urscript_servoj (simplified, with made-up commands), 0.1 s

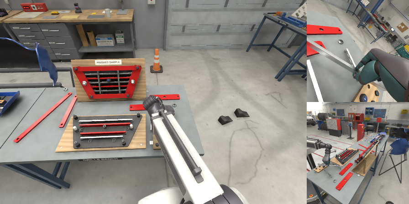R joints -18 85 6 -38 -83 89, 568 55 85, 1 -1 -100, 39 -92 1, 0, tips 15 39 122, 16 59 122, 7 33 76, -8 28 66, -16 30 58. Torso joints 695. Base. Head -3 47. Camera 33 167 803, 68 -4 -73, -5 -100 0
servoj([-0.3187, 1.4911, 0.006, -0.6559, -1.4531, 1.5544])
rq_move(255)
set_thumb([0.015, 0.039, 0.122])
set_index([0.016, 0.059, 0.122])
set_middle([0.007, 0.033, 0.076])
set_ring([-0.008, 0.028, 0.066])
set_little([-0.016, 0.030, 0.058])
set_torso([0.695])
set_base([0.000, 0.000, 0.0000])
set_head([-0.0528, 0.8183])

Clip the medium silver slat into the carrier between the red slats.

servoj([-0.4284, 1.4999, 0.005, -0.6489, -1.4119, 1.4997])
set_thumb([0.016, 0.053, 0.116])
set_index([0.018, 0.048, 0.119])
set_middle([0.007, 0.032, 0.072])
set_ring([-0.008, 0.028, 0.064])
set_little([-0.016, 0.031, 0.057])
set_base([0.000, 0.000, 0.0001])
